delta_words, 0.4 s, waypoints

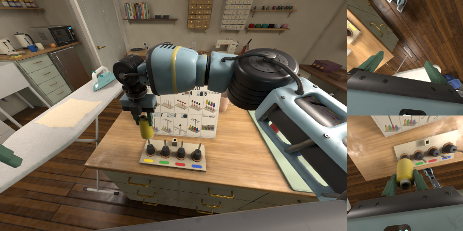R -117 332 327, 2 100 -1, 99 -2 -12, 42. L -415 255 95, 0 100 0, -86 0 -51, 110. Base. Camera 566, 0 67 74, 100 0 0

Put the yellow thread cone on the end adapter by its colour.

R down 52 near 4 tipnear 1 tipleft 1 close 10 L right 0 B500500500
